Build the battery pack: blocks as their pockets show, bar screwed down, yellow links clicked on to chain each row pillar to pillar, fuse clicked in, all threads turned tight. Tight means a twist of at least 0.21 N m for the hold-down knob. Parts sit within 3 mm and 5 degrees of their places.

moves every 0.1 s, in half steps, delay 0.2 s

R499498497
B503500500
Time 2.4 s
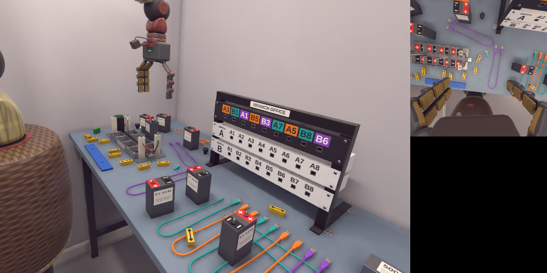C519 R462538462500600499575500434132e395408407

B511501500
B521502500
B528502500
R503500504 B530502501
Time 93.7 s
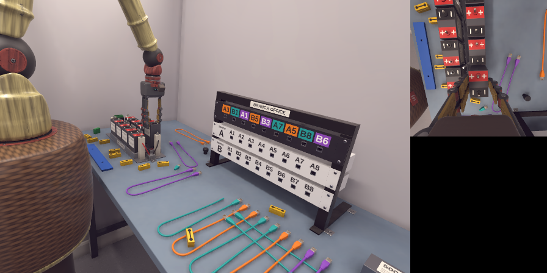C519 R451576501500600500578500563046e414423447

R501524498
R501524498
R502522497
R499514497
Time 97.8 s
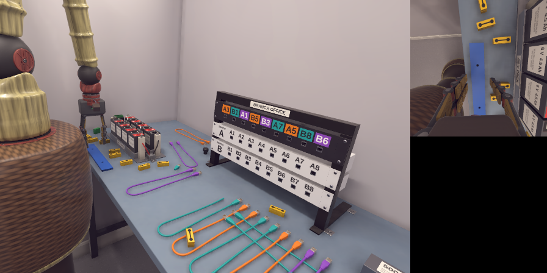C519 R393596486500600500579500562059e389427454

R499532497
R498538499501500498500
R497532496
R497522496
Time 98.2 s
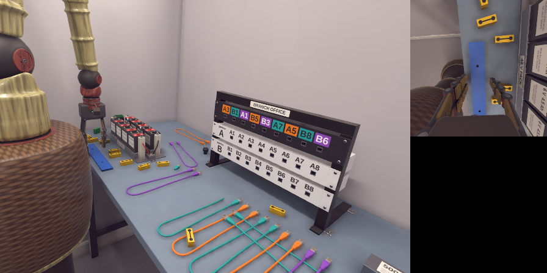C519 R393601486500600500579500562059e389430457

R499508497
hold
hold
R501496498500500500470
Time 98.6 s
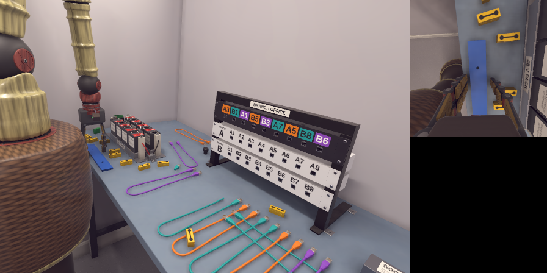C519 R393606485500600500579500562059e389434461

hold
hold
R500498496
hold
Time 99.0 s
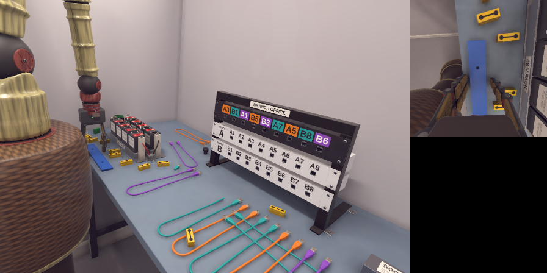C519 R393606485500600500579500562059e389434461

hold
hold
hold
hold
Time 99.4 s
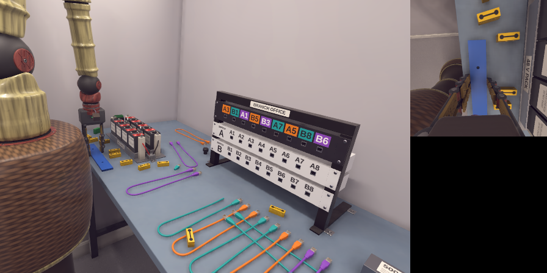C519 R393606485500600500579500562042e389434461

hold
R499494497
R501486498
R500472500
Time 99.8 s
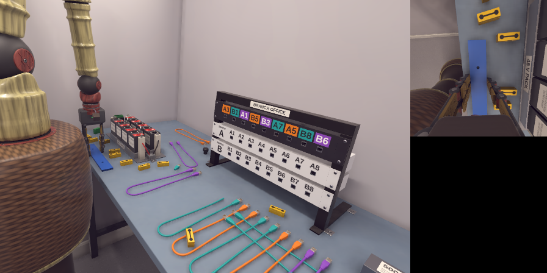C519 R393606485500600500579500562041e389434461

R503446504
R508422511
R520404522
R529400539
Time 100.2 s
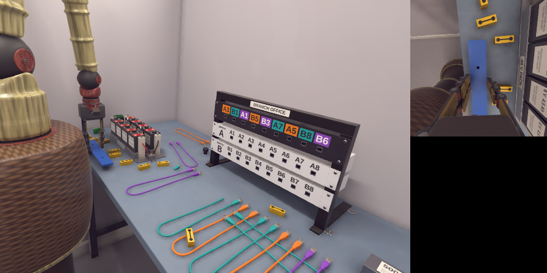C519 R393599486500600500579500562041e389430457

R541406557
R552420572500498500500
R559436583500498500500
R562446587
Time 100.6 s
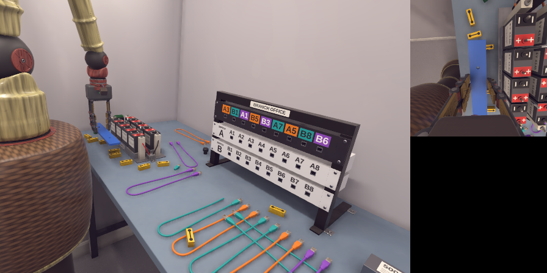C519 R399580495500600500578500562041e389420445

R563452588
R563456585
R553476573501498498500
R543496558
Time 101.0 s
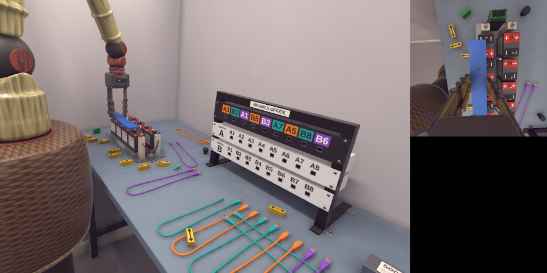C519 R412570514500600499578501563041e394419448

R525516534
R511518513
R503514499
R500506496
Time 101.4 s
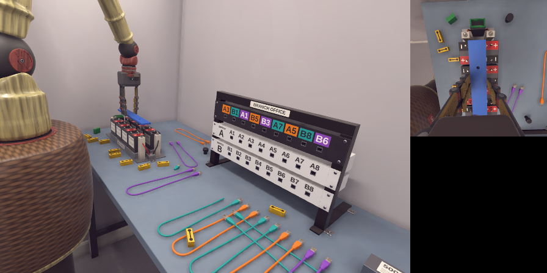C519 R420570525500600499577501563041e398423456

hold
hold
hold
hold
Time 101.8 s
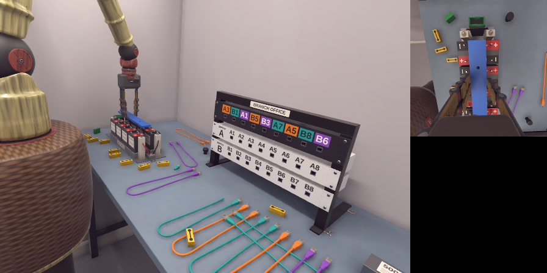C519 R420572524500600500577500563041e399424457

R502504497
R503510495
R503514495
R502512497
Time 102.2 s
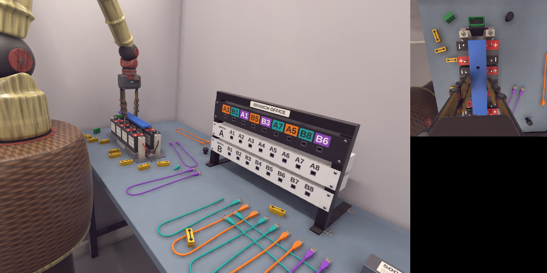C519 R420573525500600500577500563041e399425457

R501512498
R501512498
R499512497
R500512496
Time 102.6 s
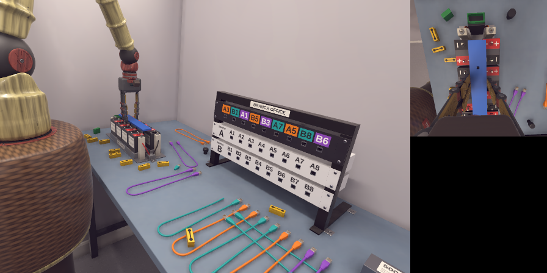C519 R420577525500600500577500563041e400426459

R499510497
R501508498
hold
hold
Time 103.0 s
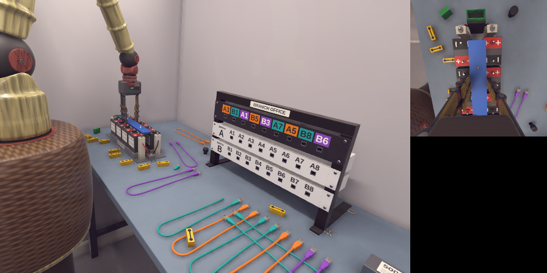C519 R420580524500600500577500563041e400428461

R501502498501500498510
R501502498501500498505
hold
hold
hold
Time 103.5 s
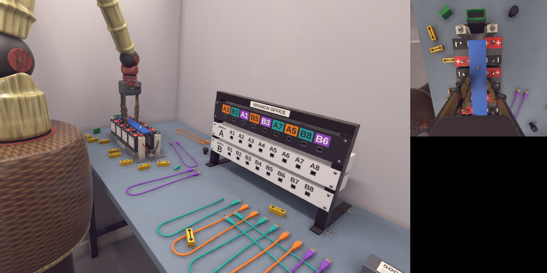C519 R420580524500600499577500563041e401429462

hold
R497496496
R497486496
R497470505500500500496
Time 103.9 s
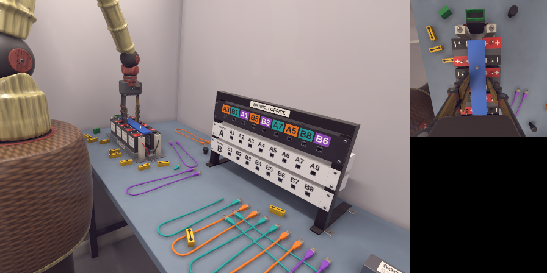C519 R421580525500600499577500563046e401429462

R496454520
R493456546500496500500
R488476576500490500500
R486494600500484500500
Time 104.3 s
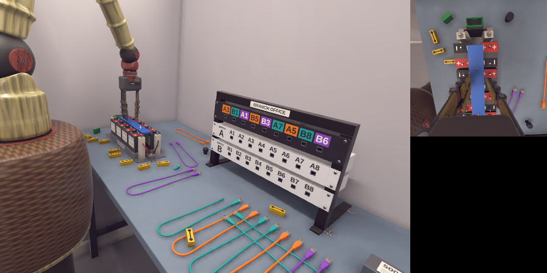C519 R420574528500600499577500563042e400427460

R486504609500482500500
R486506609502482501500
R485504606502482501500
R486506604503482502500
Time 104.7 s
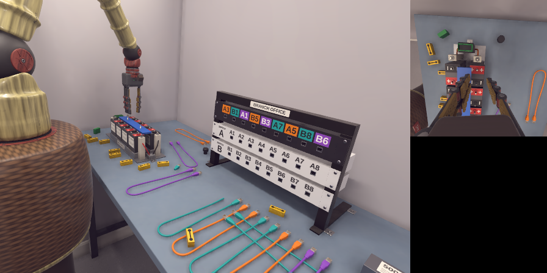C519 R417573549501600498570501572042e398433470

R485510606504482500500
R487528598503484499500
R488550587503484499500
R490568563502484501500
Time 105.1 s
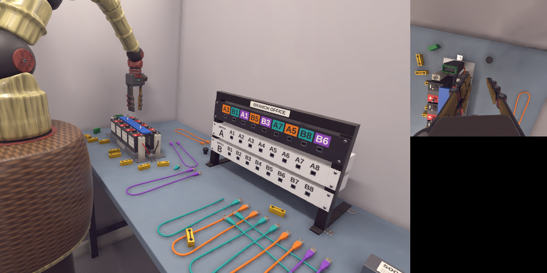C519 R414576571500600499560501580042e398445484

R495574538503488502500
R498560515504494500500
R500542500
R500520496503498499500
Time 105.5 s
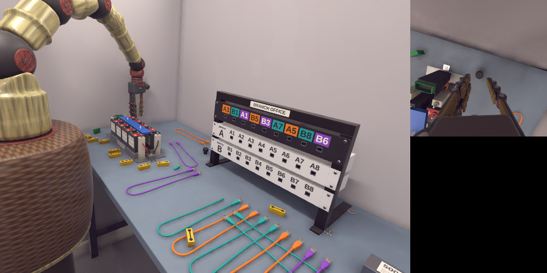C519 R412590584500600499553501585042e398461495

hold
hold
hold
R501504498
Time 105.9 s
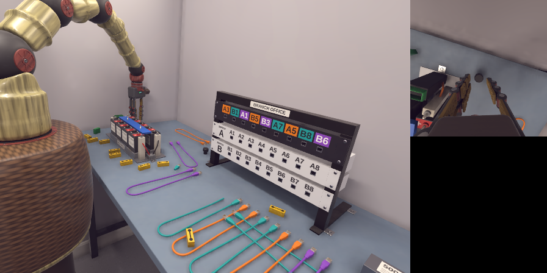C519 R412595583500600500552500586042e398465497

R501514498
R500526496500502500500
R500530496
R500524496
R501516498
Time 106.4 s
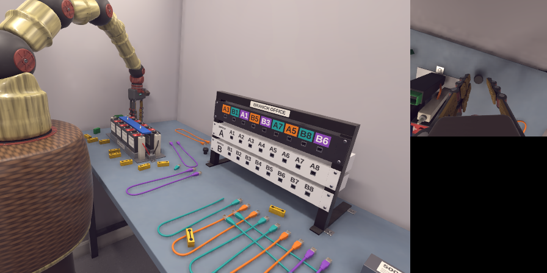C519 R412598584500600499552500585042e398467498

R501506498
R500500496
hold
R500494496502500501471
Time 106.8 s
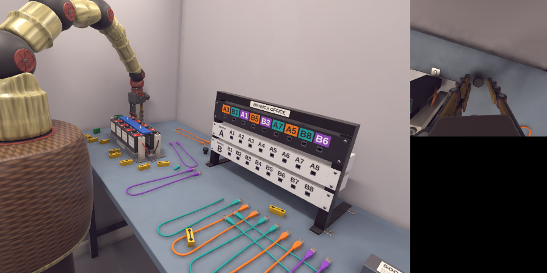C519 R412603584500600499552500585042e398470499

hold
R499496497500500500500
hold
hold
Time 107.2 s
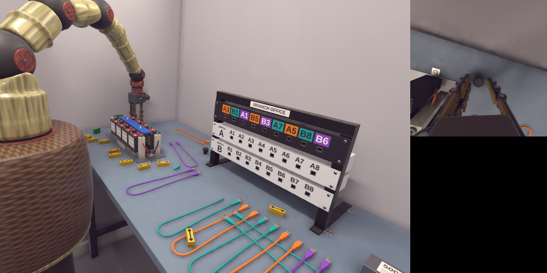C519 R412602583500600500552500585042e398470499

hold
hold
hold
R502494497
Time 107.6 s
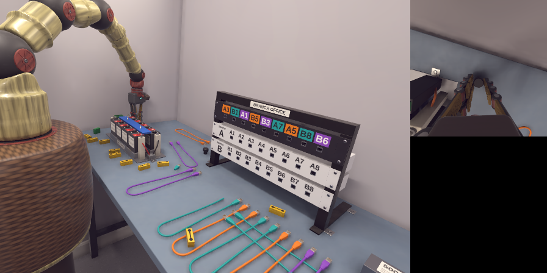C519 R412603584500600500552500585027e398470499

R502486497
R500472496
R499450493500496500500
R499430486500492500500
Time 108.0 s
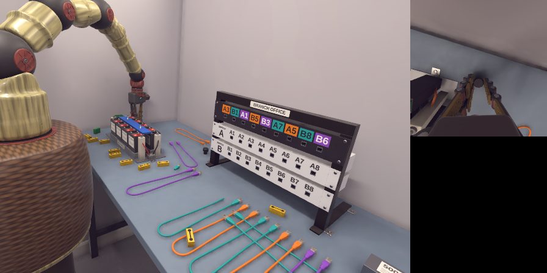C519 R413602583500600500552500585026e398470499

R501412473500486500500
R502402460500480500500
R503404440500478500500
R503414424498476499500
